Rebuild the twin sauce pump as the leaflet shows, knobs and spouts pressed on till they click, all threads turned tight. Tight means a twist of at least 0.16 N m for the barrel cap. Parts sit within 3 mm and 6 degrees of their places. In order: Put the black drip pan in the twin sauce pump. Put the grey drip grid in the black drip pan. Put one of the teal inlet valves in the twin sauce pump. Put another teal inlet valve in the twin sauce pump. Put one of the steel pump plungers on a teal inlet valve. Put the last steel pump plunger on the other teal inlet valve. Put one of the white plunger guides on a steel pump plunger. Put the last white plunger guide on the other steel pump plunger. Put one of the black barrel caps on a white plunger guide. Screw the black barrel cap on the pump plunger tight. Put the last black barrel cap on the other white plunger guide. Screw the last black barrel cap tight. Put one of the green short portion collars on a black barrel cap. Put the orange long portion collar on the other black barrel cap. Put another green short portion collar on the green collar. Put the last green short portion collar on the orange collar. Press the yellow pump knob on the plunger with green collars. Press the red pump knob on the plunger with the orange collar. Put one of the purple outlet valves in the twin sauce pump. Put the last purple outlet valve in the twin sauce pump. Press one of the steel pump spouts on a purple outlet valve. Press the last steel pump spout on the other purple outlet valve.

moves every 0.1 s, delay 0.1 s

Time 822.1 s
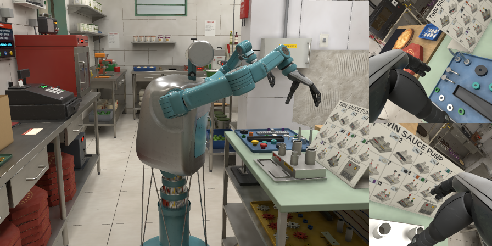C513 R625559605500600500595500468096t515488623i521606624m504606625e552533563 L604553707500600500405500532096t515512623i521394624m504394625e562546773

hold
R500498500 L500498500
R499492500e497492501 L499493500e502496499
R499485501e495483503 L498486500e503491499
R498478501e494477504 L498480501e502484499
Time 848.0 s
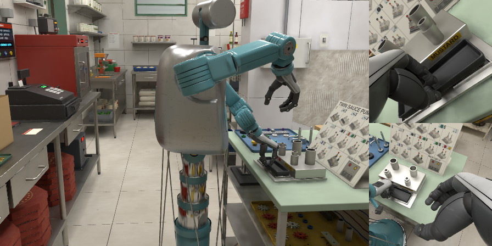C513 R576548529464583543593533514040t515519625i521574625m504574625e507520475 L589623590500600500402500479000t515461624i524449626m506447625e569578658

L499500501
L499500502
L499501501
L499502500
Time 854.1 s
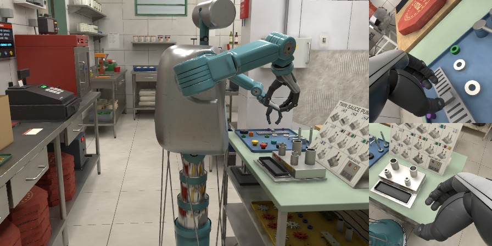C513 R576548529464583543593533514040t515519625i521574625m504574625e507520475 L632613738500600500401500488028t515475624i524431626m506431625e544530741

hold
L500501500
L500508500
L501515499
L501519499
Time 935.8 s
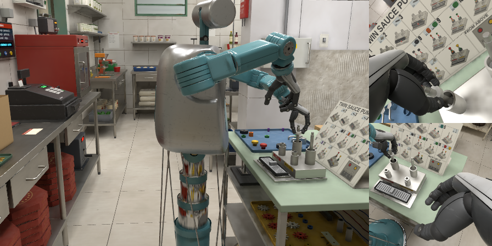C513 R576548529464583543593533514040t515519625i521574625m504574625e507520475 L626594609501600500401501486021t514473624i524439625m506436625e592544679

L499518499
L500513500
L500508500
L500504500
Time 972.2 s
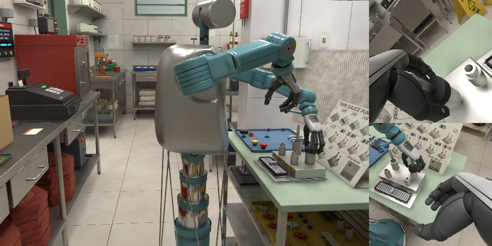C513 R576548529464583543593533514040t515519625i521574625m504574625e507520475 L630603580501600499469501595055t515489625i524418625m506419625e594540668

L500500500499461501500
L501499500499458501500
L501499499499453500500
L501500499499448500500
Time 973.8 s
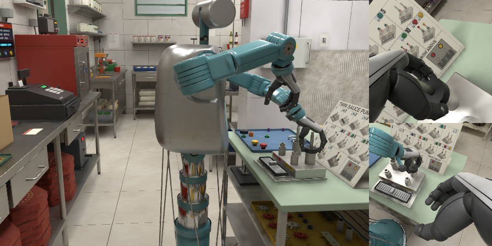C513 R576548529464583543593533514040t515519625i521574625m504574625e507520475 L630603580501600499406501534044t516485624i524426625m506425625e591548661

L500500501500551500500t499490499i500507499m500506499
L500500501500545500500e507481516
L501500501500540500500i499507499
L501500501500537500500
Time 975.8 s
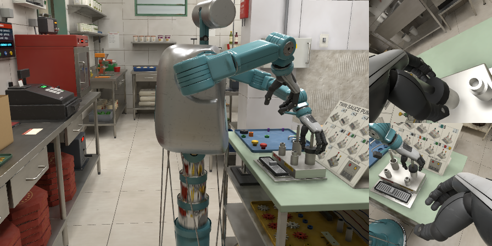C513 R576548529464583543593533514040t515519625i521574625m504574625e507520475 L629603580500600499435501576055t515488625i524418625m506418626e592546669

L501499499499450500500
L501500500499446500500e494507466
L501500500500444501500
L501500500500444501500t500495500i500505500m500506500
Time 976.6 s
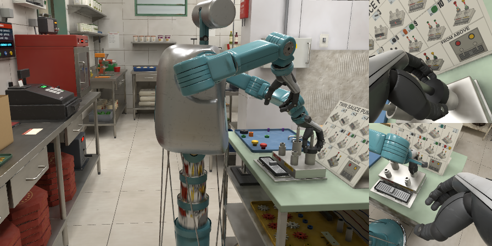C513 R576548529464583543593533514040t515519625i521574625m504574625e507520475 L630603580501600498413500451047t515487624i524424625m507424626e584548638

Li500505500
Li500506500
Lt500496500i499502500m500504499
L499500499t501492499i499503499m500506498
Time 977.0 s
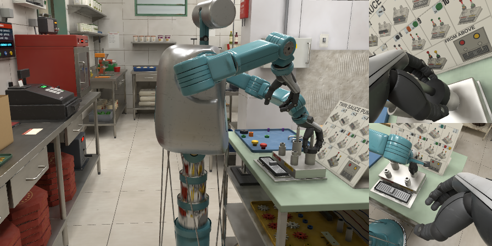C513 R576548529464583543593533514040t515519625i521574625m504574625e507520475 L630603580501600498413500450046t515487625i525427626m507425626e584548638

L499500499500510500500t501487498i499506498m500508498
L499500499500530500500t501483498i499509498m500509498
L499500500500546499500e518498547
L499500500501552499500m499510497
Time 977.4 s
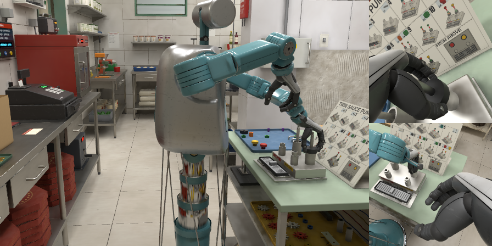C513 R576548529464583543593533514040t515519625i521574625m504574625e507520475 L630603580501600498401501486043t515484624i524427625m507426626e588548649

L500499501501548500500
L500499501500537500500t500485497
L500499501500528499500
L500499501500525499500e504492517
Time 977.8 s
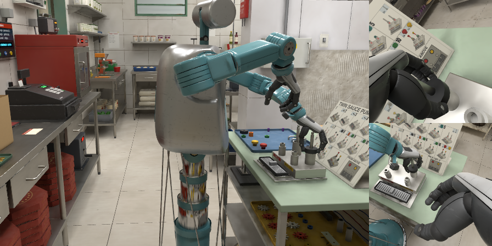C513 R576548529464583543593533514040t515519625i521574625m504574625e507520475 L630603580502600499410502543043t516484624i524427625m506426625e592546663

L501499501500525500500
L501499501500525500500
L501499501500524500500
L501499501500524500500
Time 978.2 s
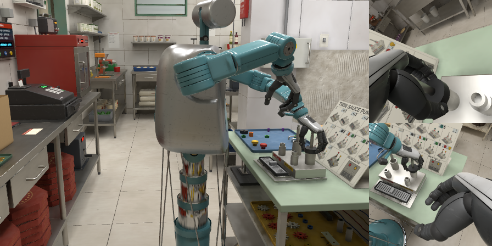C513 R576548529464583543593533514040t515519625i521574625m504574625e507520475 L629603580501600499431502573043t516484624i524427625m506426625e593543668

L501499501500524500500t498485498
L501499502500524500500
L502499501500525500500
L502499501500525500500
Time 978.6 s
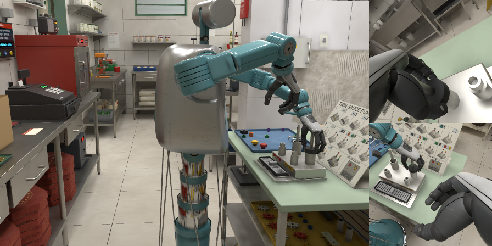C513 R576548529464583543593533514040t515519625i521574625m504574625e507520475 L629603580501600498462502593043t515484624i524427625m506426625e593542669

L502499502500524499500
L502499502500524499500
L503499501501525500500
L503499501501525500500
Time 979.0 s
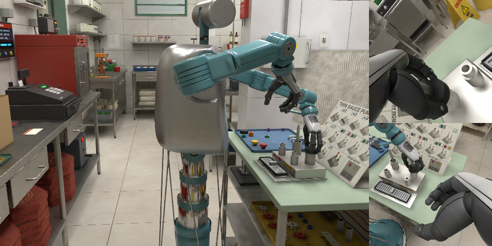C513 R576548529464583543593533514040t515519625i521574625m504574625e507520475 L629603580501600499498501600043t516484624i524427625m506426625e592544664

L503499501500524500500
L503499501500524500500
L502499501500520500500t496485497m501509497
L502499501500511500500
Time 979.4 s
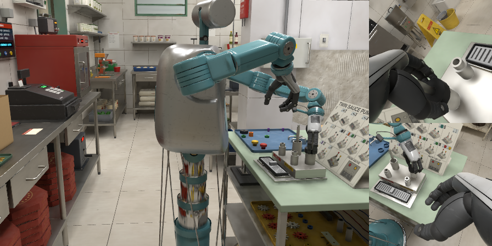C513 R576548529464583543593533514040t515519625i521574625m504574625e507520475 L629603580501600498532502595043t516484624i524427625m506426625e591544652

hold
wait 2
L503499501t498492499i499505499m499505499
Lt500499500i500501500m500501500
Lt500501500i500499500m500499500
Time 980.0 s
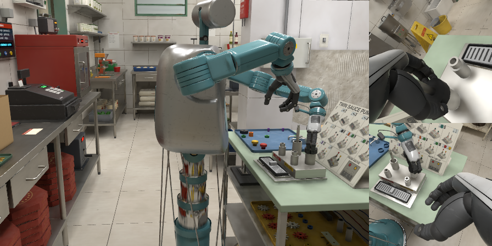C513 R576548529464583543593533514040t515519625i521574625m504574625e507520475 L629603580501600498535502594044t516485624i525426626m507425626e590544650

L503499501500497500500t500502500i500499500m500499500
L503499501500484500500t499502500i500498500m500498500e506499524
L502500502500470500500t500503500i499498500m500498500
L500500502500463501500t500504500i499493500m500494500e508493540
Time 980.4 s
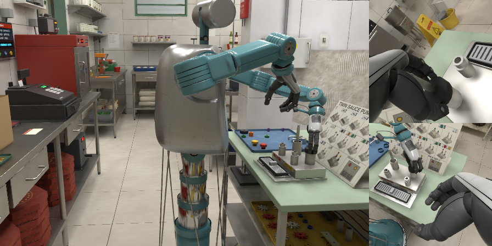C513 R576548529464583543593533514040t515519625i521574625m504574625e507520475 L631603580502600499513501599050t516487624i525423626m507423626e592543659

L499501501499462502500t500501500i499494499
L499501500499463502500i499495499e503492520
L498500499499463501500i499499500e499505513
L498500499499461501500i500501500m499500499e494522506
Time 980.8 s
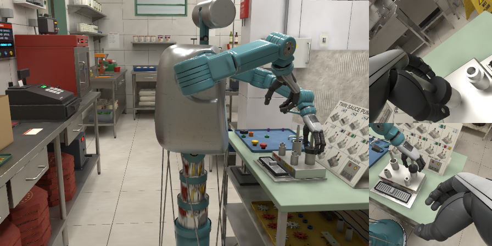C513 R576548529464583543593533514040t515519625i521574625m504574625e507520475 L630603580501600499460501592056t516489624i524416625m507418626e594541669

L500500500499458500500t499497500i500502500m499503499e491527498
L503499500499454500500t499495500i500505500m500505500
L502499500499451500500t500495500i500505500m500505500
L500500500500464500500t500501500i500505500m500505500
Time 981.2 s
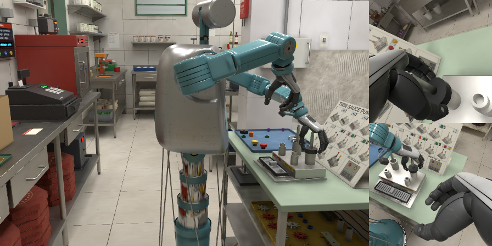C513 R576548529464583543593533514040t515519625i521574625m504574625e507520475 L630603581501600498412502548049t514486624i524421625m507422625e590550665

L500500499500485500500t501501500i500505500m500505500
L501500500501505500500i500505500m500505500
L501501501501518500500i500505500m500499500
L500501500500524500500i500504500
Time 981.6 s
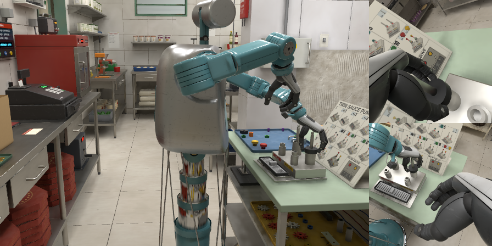C513 R576548529464583543593533514040t515519625i521574625m504574625e507520475 L630603580501600498412502547046t515488624i524426625m506426625e590551664

L499500500500525500500t500494500i500501500m500503500
L499500500500525499500t500488499i499504499m500507499e505491511
L500500500500525499500t501482497i499508498m500510497
L500500501500525500500i499509498
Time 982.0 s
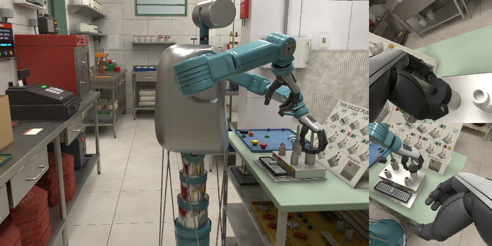C513 R576548529464583543593533514040t515519625i521574625m504574625e507520475 L630603580502600498435503576043t516485624i523426625m506427625e592548669

L500500501501525500500t501482497i499511498m500510497
L500500500500525500500
L500499500500525500500t500483497
L500499501500525500500
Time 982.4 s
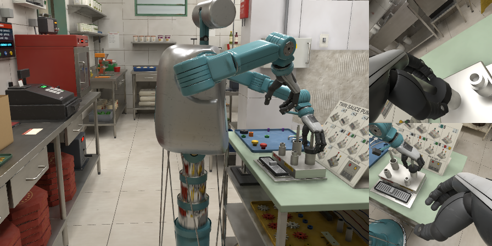C513 R576548529464583543593533514040t515519625i521574625m504574625e507520475 L630603580501600498467502594043t517484624i523426625m507428625e592546668

L500500501501525499500
L500500501501525499500
L499500501501526500500t496483497m499509498e499497480
L499500502501526500500
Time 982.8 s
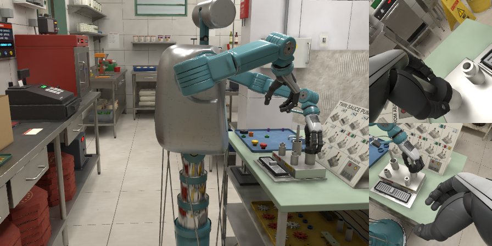C513 R576548529464583543593533514040t515519625i521574625m504574625e507520475 L630603580501600498503502600042t519484624i523426625m506428625e592546662

L500500502501525499500e498492473
L499500502500518500500
Lt493484497i500512498m501508497
L499500502501503500500
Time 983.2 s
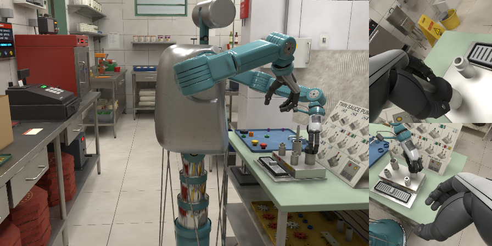C513 R576548529464583543593533514040t515519625i521574625m504574625e507520475 L630603580501600497526503597042t519484624i523425625m505429625e591544654

hold
L500500500500500500500
Lt491484497
hold
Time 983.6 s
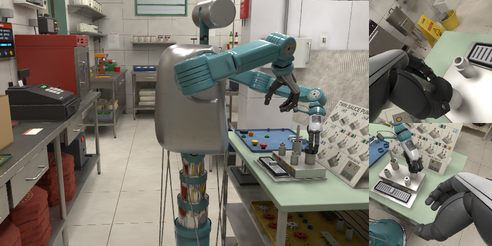C513 R576548529464583543593533514040t515519625i521574625m504574625e507520475 L630603580501600497525503597042t519484624i524426625m505429625e591544654

hold
Lt494485498i499511498m501507498
Lt495492499i500505499m501503499
Lt500499500i500499500m500499500
Lt500501500
Lt500502500i500499500m500499500
Lt500502500i500498500m500498500
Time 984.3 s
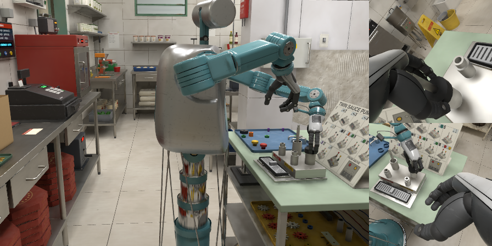C513 R576548529464583543593533514040t515519625i521574625m504574625e507520475 L630603580501600497526502597046t519486624i524424626m505427625e591544654

Lt500503500i500497500m500497500
Lt498505500i500494500m500490500
Lt497502500m501492500
Lt497500500i499497500m501495500
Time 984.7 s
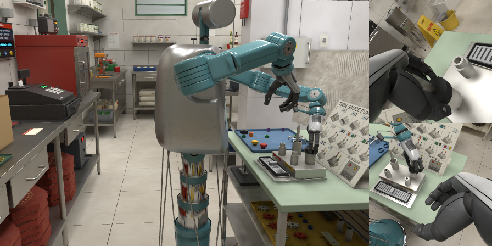C513 R576548529464583543593533514040t515519625i521574625m504574625e507520475 L630603580501600497526502596057t518490624i524418626m506418625e591544654

Lt498499500
hold
hold
L499489501501501500500
L499476502t499502500i500497500m500497500
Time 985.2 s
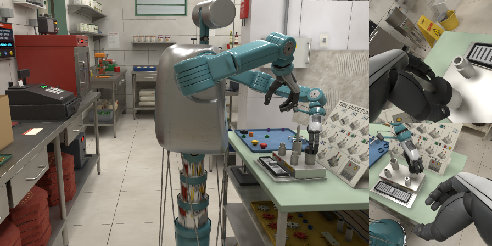C513 R576548529464583543593533514040t515519625i521574625m504574625e507520475 L630601580501600498527502596057t516489624i523417626m506418625e591543654

L500461501e508477511
L500452502e509469513
L500452507500499500500t500501500e507473518
L500460517500496500500t500501500e506482526
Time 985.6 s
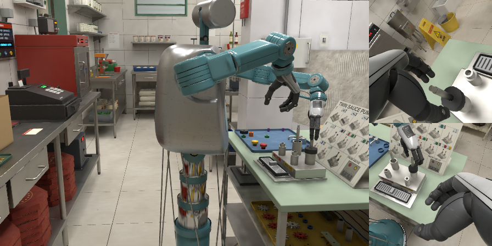C513 R576548529464583543593533514040t515519625i521574625m504574625e507520475 L630583581501600498526501596061t515491624i524415626m506415625e595533660

L499472533500492500500
L499483547500489501500
L498493555500488501500
L497500556500488501500e489499560
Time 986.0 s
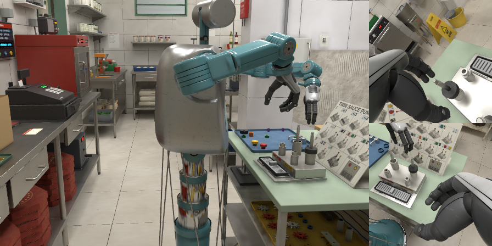C513 R576548529464583543593533514040t515519625i521574625m504574625e507520475 L630574599502600498512501599062t515491625i524415626m506415625e595530682

L495505556500487501500e484500558
L494507556500487501500e480501554
L493510556500488501500e476502551
L493511555501488501500
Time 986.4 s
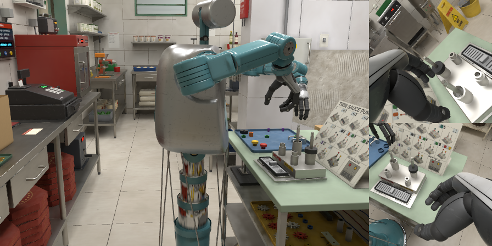C513 R576548529464583543593533514040t515519625i521574625m504574625e507520475 L627577623501600498493502600062t515491625i524415626m506415625e586530706

L492512555501488500500
L490512554500488500500
L489513554500488501500
L489513554500488501500
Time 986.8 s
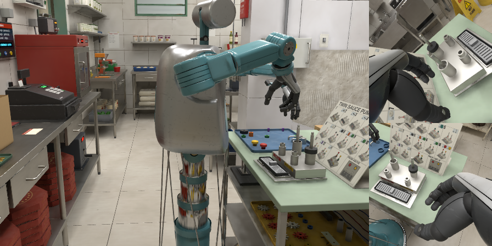C513 R576548529464583543593533514040t515519625i521574625m504574625e507520475 L623582647501600499475502597062t515491625i524415626m506415625e571532724

L488514553501488501500e461496531
L487515553501488501500
L487515553500488500500
L486515553500488500500
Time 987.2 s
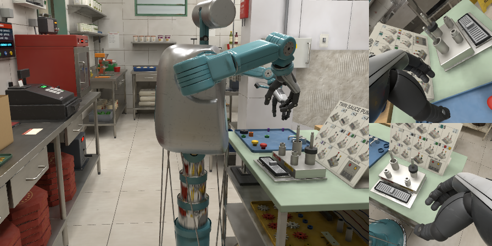C513 R576548529464583543593533514040t515519625i521574625m504574625e507520475 L618589670501600499458501591062t515491625i524415626m506415625e554531737

L484515552500488500500
L484515552500488501500
L483515552501488501500
L482515552501489501500
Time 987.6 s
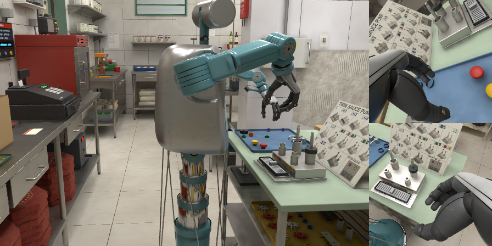C513 R576548529464583543593533514040t515519625i521574625m504574625e507520475 L611595692501600500442501582062t515492625i524415626m506415625e537528743

L481515551500489500500
L481516551500489500500
L481516551500489500500
L480517550500489501500
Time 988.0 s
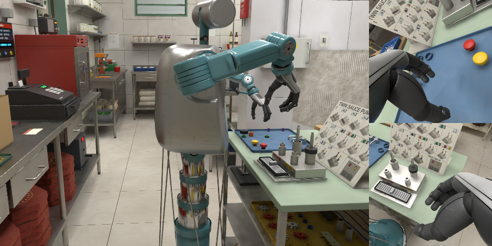C513 R576548529464583543593533514040t515519625i521574625m504574625e507520475 L603602714501600499430501571062t515492625i524415626m506415625e524523745

L479517549501489501500
L479518548501489500500
L480518545500490500500
Re500500499 L482518539500491500500e492503500
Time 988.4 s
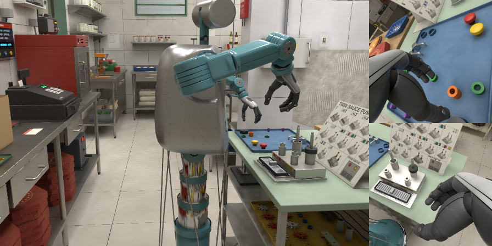C513 R576548529464583543593533514040t515519625i521574625m504574625e507520475 L594609735500600500419501559062t515492625i524415626m506415625e518520745

L487516526500494500500
L494512514501497500500
L497507506
hold
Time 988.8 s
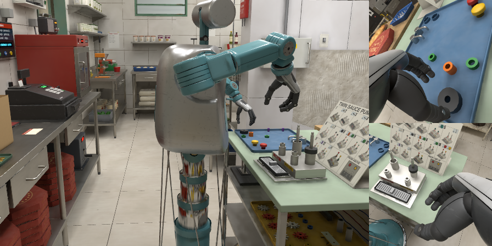C513 R576548529464583543593533514040t515519625i521574625m504574625e507520475 L590614742500600500416500554062t515492625i524415626m506415625e517522745

L500500500500500500500
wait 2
L500509500
L500519500
L500524500
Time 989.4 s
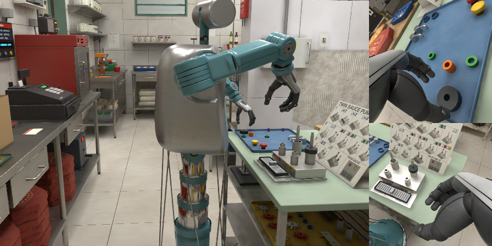C513 R576548529464583543593533514040t515519625i521574625m504574625e507520475 L590617743500600500416500554062t515492625i524415626m506415625e520523745

L500524500
L500519500
L500512499
L500505500
